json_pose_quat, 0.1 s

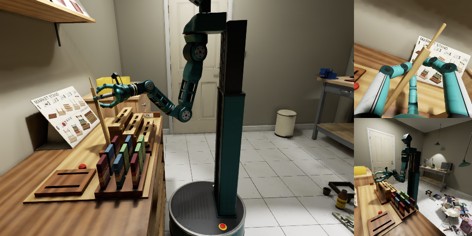R 552 224 268, 98 10 -19, 6 -98 -18, 33, tips 0 -11 153, 27 16 153, -27 15 153. Base. Camera 132 1127 472, 5 -95 -32, -100 -4 -3
{"arm": {"position": [0.552, 0.224, 0.268], "rotation": [0.090, -0.772, 0.033, -0.629], "gripper": 0.033, "thumb": [0.000, -0.011, 0.153], "index": [0.027, 0.016, 0.153], "middle": [-0.027, 0.015, 0.153]}, "base": [0.000, 0.000, 0.000]}

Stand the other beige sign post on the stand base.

{"arm": {"position": [0.549, 0.226, 0.268], "rotation": [0.085, -0.763, 0.027, -0.640], "gripper": 0.018, "thumb": [0.000, 0.007, 0.143], "index": [0.015, 0.009, 0.149], "middle": [-0.014, 0.008, 0.149]}}
